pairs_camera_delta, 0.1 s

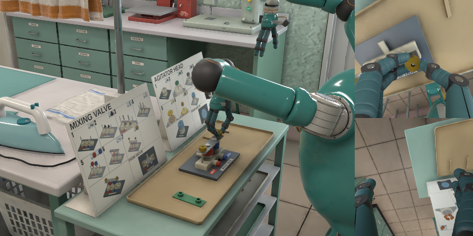R 370 -284 1841, -1 92 40, -61 31 -73, 126, tips 0 -75 146, 12 74 147, -12 74 147. L 151 46 1627, -3 92 40, 83 -20 53, 15, tips 0 17 144, 12 -14 145, -12 -17 145. Base. Camera 798, 0 -92 -40

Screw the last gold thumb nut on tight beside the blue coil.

R: position x=+0 y=+0 z=-1 | L: position x=-1 y=+0 z=-2 rotation rx=-0.1 ry=+25.0 rz=+11.5 grip=-15 thumb thumb_x=+0 thumb_y=-27 thumb_z=-14 index index_x=+0 index_y=+19 index_z=-9 middle middle_x=+0 middle_y=+21 middle_z=-9 | base forward=+0 left=+0 turn_left=+0.0
